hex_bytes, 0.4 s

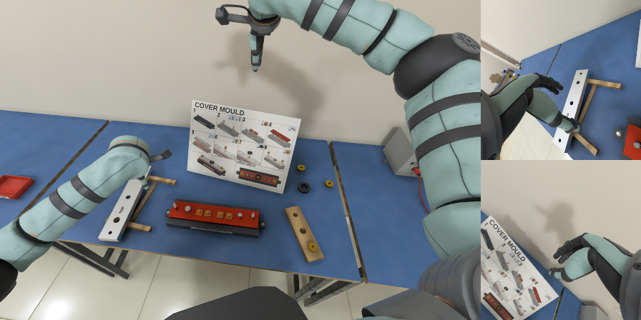R 43 216 532, 0 100 3, 12 -3 99, 18, tips 12 24 105, 20 55 106, 5 55 106. L -293 479 353, -2 100 1, 77 2 -64, 71, tips 13 2 105, 20 -81 105, 5 -81 105. Base. Head -16 45. Camera 649, 1 74 67, 100 -2 0

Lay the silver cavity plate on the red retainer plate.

800800800800800800C4880080080080080080080080080072964788C7F67E04701EE800800800800800800800800800800800800800800
